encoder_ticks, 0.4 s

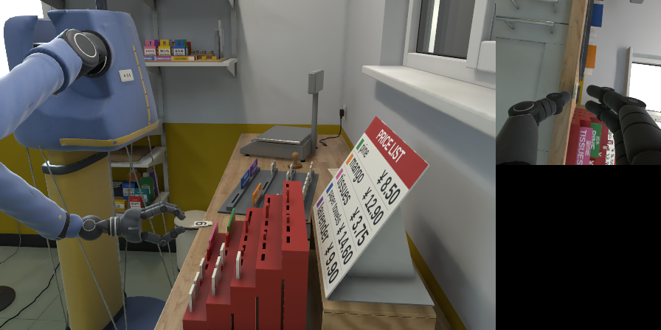R joints 30 74 -118 125 69 10 36, 438 -312 14, 87 49 -6, 3 8 100, 26, tips 0 -25 176, 15 24 178, -15 24 178. Torso joints 833. Base. Camera 951 -1421 586, -23 92 -30, 97 24 -1
2390,2895,702,3473,2834,2157,2454,26,0,-25,176,15,24,178,-15,24,178,833,0,0,2048

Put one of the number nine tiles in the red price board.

2261,2817,824,3434,2940,2153,2462,26,0,-25,176,15,24,178,-15,24,178,833,0,0,2048
